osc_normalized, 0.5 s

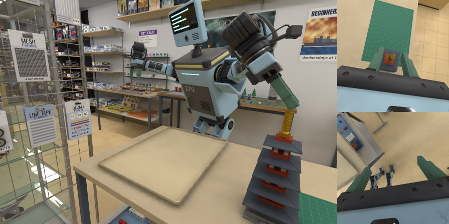R 438 -278 314, 17 0 -98, 0 -100 0, 110. L 517 720 319, -21 60 -77, 95 32 0, 41. Base. Camera 976 865 386, -58 -78 -25, -81 59 3

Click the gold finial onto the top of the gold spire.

[0.000, 0.000, 0.000, 0.000, 0.000, 0.000, -1.00, 0.031, -0.096, 0.098, 0.000, 0.000, 0.000, 0.09, 0.000, 0.000, 0.000]
